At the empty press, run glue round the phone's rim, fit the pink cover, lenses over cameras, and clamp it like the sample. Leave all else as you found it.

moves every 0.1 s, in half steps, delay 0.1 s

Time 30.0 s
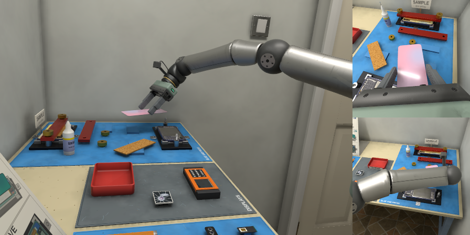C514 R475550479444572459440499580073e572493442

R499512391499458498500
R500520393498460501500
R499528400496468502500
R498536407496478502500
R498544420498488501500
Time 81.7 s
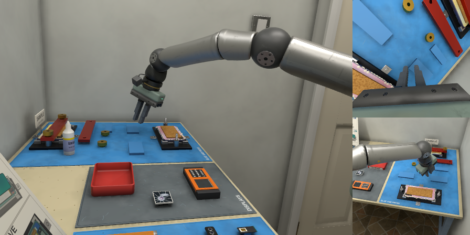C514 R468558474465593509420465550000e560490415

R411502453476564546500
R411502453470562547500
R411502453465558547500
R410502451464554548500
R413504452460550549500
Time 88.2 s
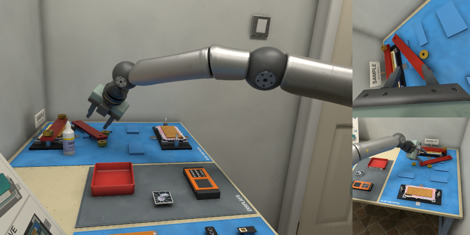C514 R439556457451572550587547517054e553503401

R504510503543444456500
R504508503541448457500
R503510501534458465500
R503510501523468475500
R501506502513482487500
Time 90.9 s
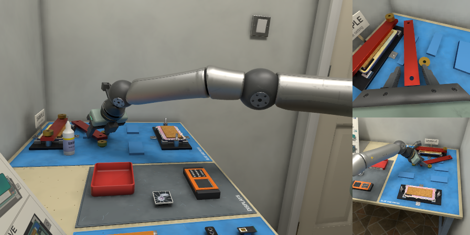C514 R439568459454571554576500566054e552515404

R500500500500500500460
R500500500500500500460
hold
hold
hold
R500500500500500500461
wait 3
R500492500
R500484500
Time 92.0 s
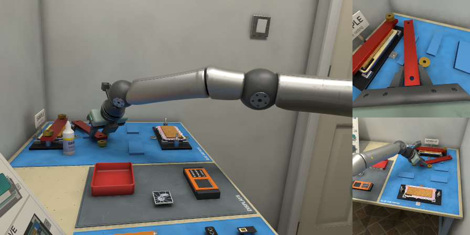C514 R439568459454571554576500566035e552514404

R498472501
R498468501
R498464501
R497466499
R498472501
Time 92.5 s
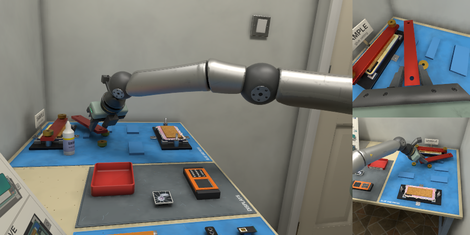C514 R439560459454571553576500566035e553510405

R500480500
hold
hold
R498498501
hold
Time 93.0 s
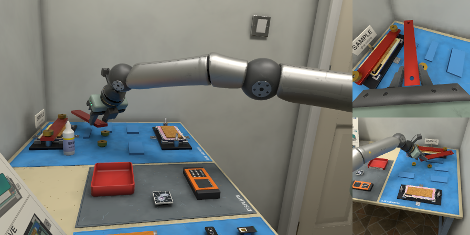C514 R439557459454571553576500566035e553509404

hold
R520496499501504502500e500450464
R543494496501508502500e506406436
R572484493500514500500e513392428
R595488492497520499500e523396426
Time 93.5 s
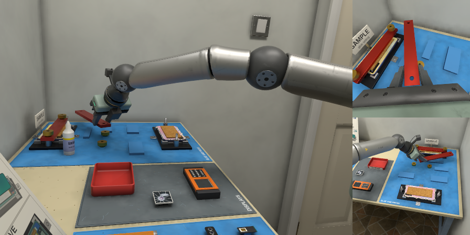C514 R445556459456571555578500562035e555492394

R607492491499524498500
R610492492499526498500
R608492492499526498500
R608494492502526499500
R610496492502526499500
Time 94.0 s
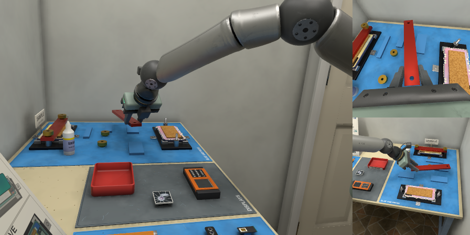C514 R471554457468572561589501545035e562475379

R607498491502524499500e528470439
R597500493504522500500e523482444
R584504493504518500500e520490452
R563504495502512499500e514496466
R538504496502508499500
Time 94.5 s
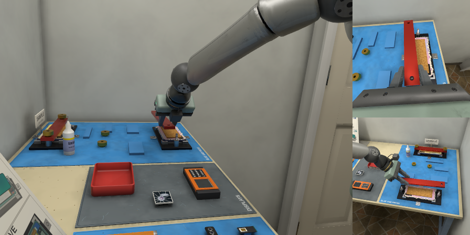C514 R501554454482572568597501524035e570466362

R517504498
hold
hold
hold
R500504500
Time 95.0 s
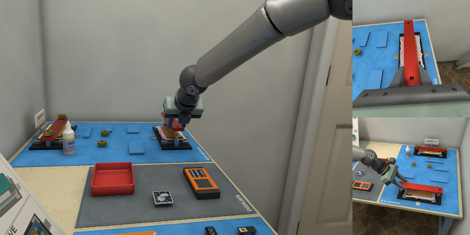C514 R505554454485571568598501522035e571467361

R500508500502500499500
R500508500
R499506498
hold
R500500500
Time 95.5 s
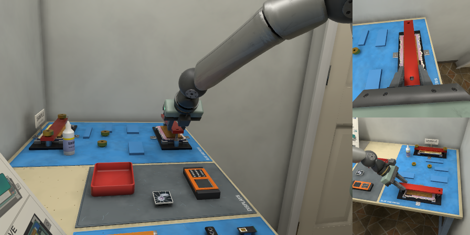C514 R505557454485571568598500522035e570468360

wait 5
R500500500
R500502500
R500506500
R500508500
R500510500
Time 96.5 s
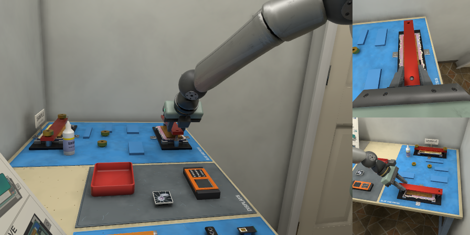C514 R505558454485571568598500522035e569469360

R500510500
R500510500
R500510500
R500510500
R500510500
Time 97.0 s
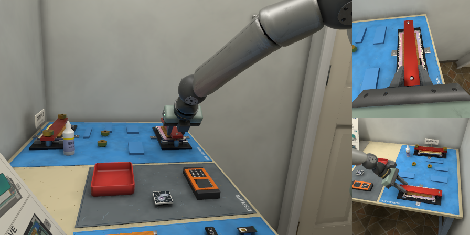C514 R504561454485571568598500522035e568470360

R500508500
R500506500
R500504500
hold
hold
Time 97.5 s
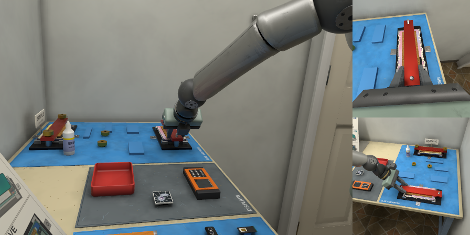C514 R504563454485571569598500521035e567472360

hold
R500500500498500501511
hold
hold
hold
R500494500
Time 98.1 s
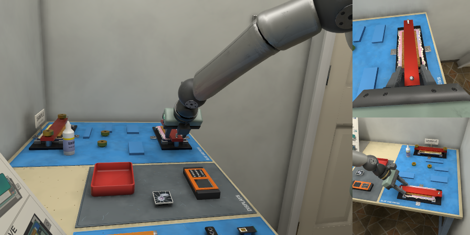C514 R504563454485571568598501521046e568472360

R500484500
R495472498499498498500
R487464497
R470470495496492496500
R443486489491484491500
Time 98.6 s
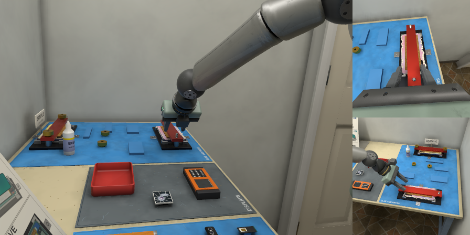C514 R502556454484572567597499523046e569468362

R419496487486476489504
R406506482482468487500e481506577
R401508481482464487500
R398512480481464489500
R398514480482462491500
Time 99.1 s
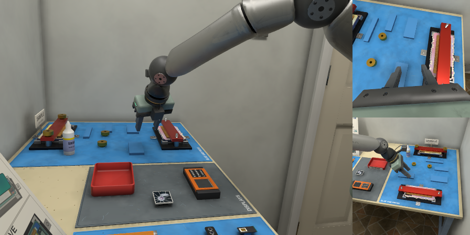C514 R475557448477584549585494552050e564471384

R398514480483460493500
R402516480484464495500
R413518483485468496500
R430520486488472499500
R451516491494482501500
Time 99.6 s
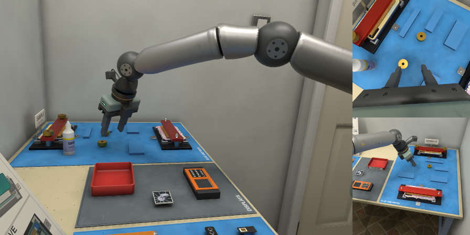C514 R451561443469591528564498577050e555494403

R470512493496490500500
R487508496
hold
hold
hold
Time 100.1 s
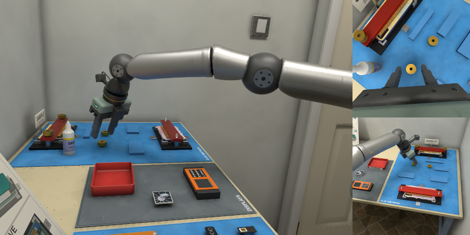C514 R447563443468592524560500580050e554505407

hold
R497510499
R497520499
R498530501
R500526500
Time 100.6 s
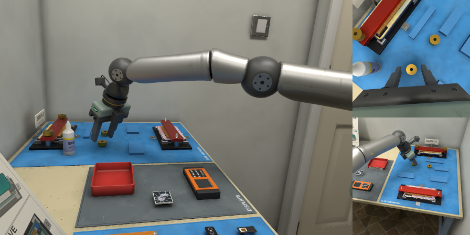C514 R447566442468591524560500580050e553508407

R500524500
R499514498
hold
hold
R500500500501500502475
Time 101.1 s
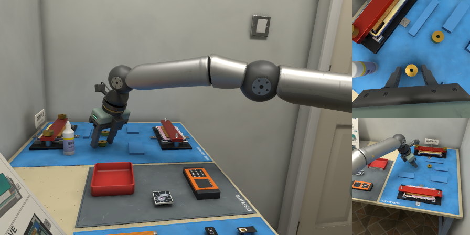C514 R447570442468592524560500580050e553510407

R500500500
hold
hold
hold
R500500500500500500496
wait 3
R501486502
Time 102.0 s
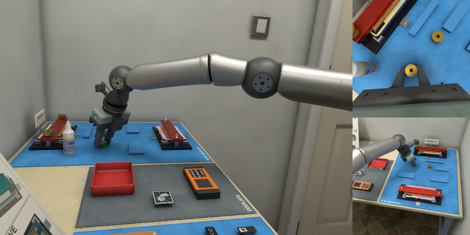C514 R447570442467591525560500580029e553508406

R504474504
R518466518500502500500
R535464534499506498500
R557468554499510498500
R573478569500514500500e530406507
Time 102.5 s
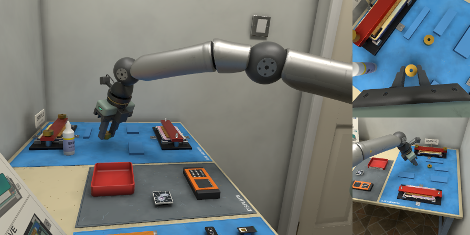C514 R451563447468591525562500578029e555497407

R582482578500516500500e534416510
R584482578499518498500e533432517
R585484580499518498500
R585486580500518500500
R583488581500518500500
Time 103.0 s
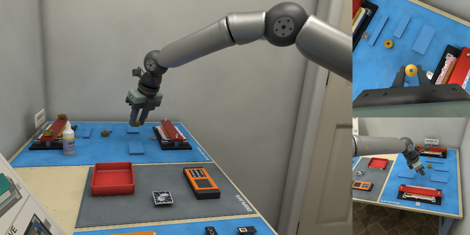C514 R475558470473591530574500567029e567472412

R582488578500516500500
R575492572502514499500
R566496563502514499500
R548502545500510500500
R532502529
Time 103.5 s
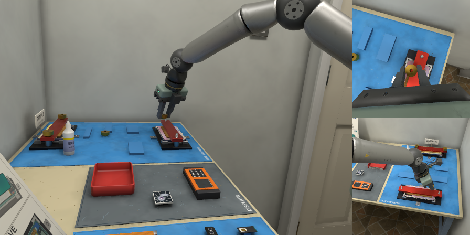C514 R496556489477591534583500555029e574465419

R514500515500502500500
R504500504
hold
hold
hold
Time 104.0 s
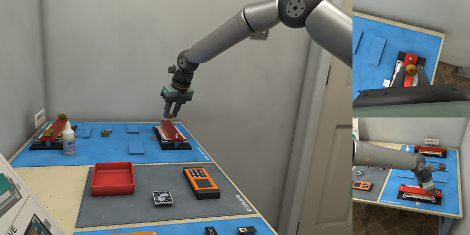C514 R499556492478591534584500554029e575464420

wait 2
R493500513
R485500523
R482502527e485530514
R483502524
R488504517
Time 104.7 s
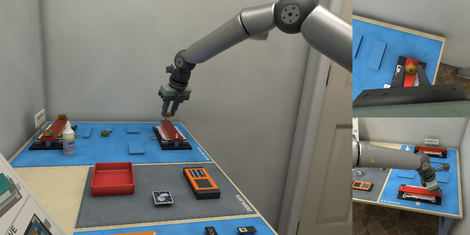C514 R496556496478591534584500554029e573468422

R496508509
R499508503
R498510501
R500512500
R500510500
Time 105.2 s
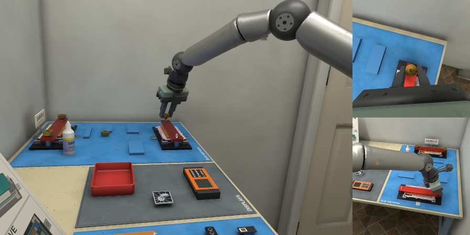C514 R494559499478591534584500554029e572472424

R500506500
R500502500500500500505
hold
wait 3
R498502501500500500512
hold
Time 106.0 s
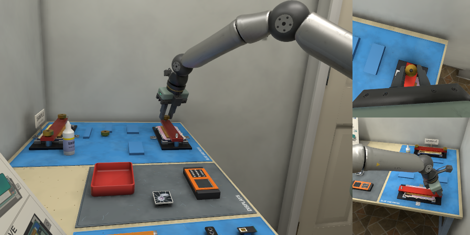C514 R494560499478591534584500554037e572473424

hold
hold
R500500500491502496500
R501502497473506487500
R502504499464508482500
